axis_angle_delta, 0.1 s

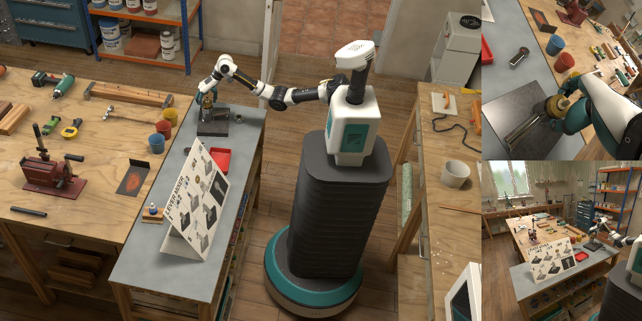R 614 -379 141, -1 0 -100, 89 45 -1, 54, tips 15 12 124, 24 81 126, 6 81 126, -10 40 58, -22 41 53. Base. Camera 431 1444 1607, 0 -70 -72, -100 -3 2

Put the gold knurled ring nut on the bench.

position: 0.0 0.2 0.0; rotation: 0.00 0.00 -1.00 28.0; gripper: 5.4; thumb: 0.0 0.1 0.0; index: 0.0 0.1 0.0; middle: 0.0 0.1 0.0; ring: 0.0 0.0 0.6; little: 0.1 -0.1 0.6
base: 0.0 0.0 0.0
